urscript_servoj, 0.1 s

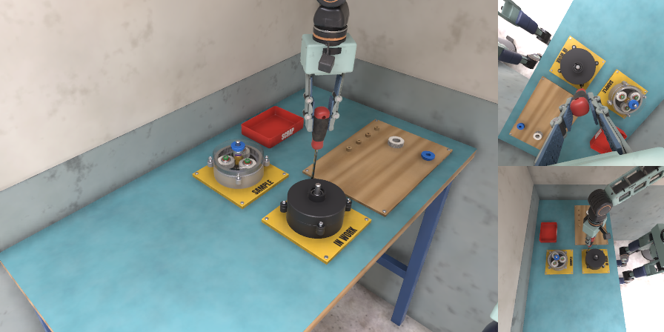R joints 28 32 45 92 -24 66 -117, 543 33 1093, 1 0 -100, 66 75 1, 32. Torso joints 417. Base. Camera 83 720 1583, 56 -57 -60, -72 -70 -1
servoj([0.4919, 0.5587, 0.7801, 1.6000, -0.4206, 1.1511, -2.0424])
rq_move(196)
set_torso([0.417])
set_base([0.000, 0.000, 0.0000])

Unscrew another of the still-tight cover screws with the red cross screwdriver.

servoj([0.4890, 0.5632, 0.7764, 1.6008, -0.4253, 1.1487, -2.0391])
rq_move(255)
